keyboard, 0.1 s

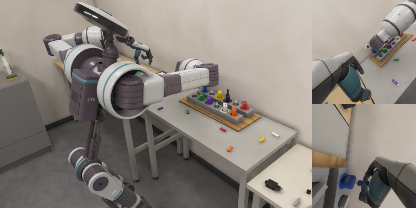R 282 868 1800, 77 63 -10, 17 -5 98, 4, tips 25 40 133, 27 73 136, 9 55 81. L -143 683 1769, 0 100 1, -92 0 -38, 37, tips 21 -18 153, 21 -97 154, 9 -55 93. Base. Camera 1008, -5 50 87, 100 9 0

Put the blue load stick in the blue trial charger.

R> f3 x4 L> x1
